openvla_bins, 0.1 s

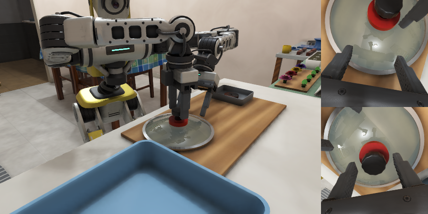R 49 6 606, 1 91 42, 38 38 -84, 60. L 93 7 679, -30 95 -10, -85 -21 49, 70. Base. Camera 339, -1 -91 -42

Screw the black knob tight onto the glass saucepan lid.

123 114 122 128 128 128 185 134 113 130 128 128 128 163 128 128 128
